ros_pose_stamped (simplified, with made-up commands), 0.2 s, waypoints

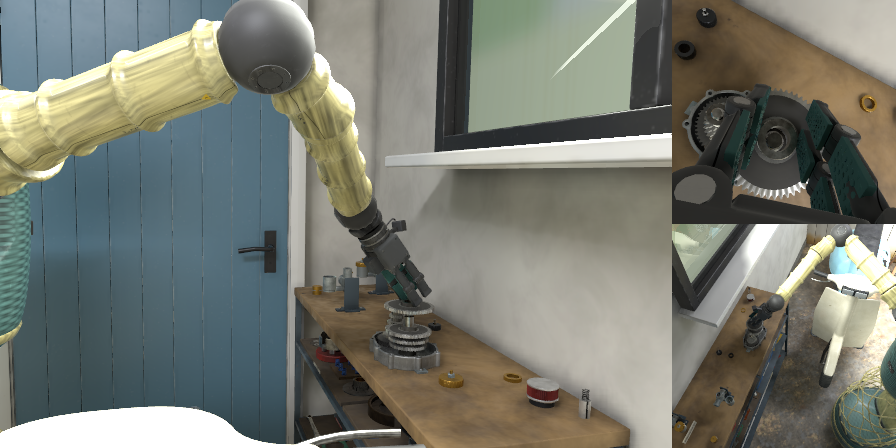R 843 -445 153, 61 -15 -78, -24 -97 0, 36. Base. Camera -21 -1199 401, 65 76 -9, 76 -65 2
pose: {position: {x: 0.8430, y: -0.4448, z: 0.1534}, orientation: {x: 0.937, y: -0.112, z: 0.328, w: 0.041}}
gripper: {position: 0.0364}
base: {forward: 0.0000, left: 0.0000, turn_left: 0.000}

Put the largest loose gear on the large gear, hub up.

pose: {position: {x: 0.8424, y: -0.4445, z: 0.1367}, orientation: {x: 0.938, y: -0.105, z: 0.328, w: 0.038}}
gripper: {position: 0.0264}
base: {forward: 0.0001, left: 0.0000, turn_left: 0.000}
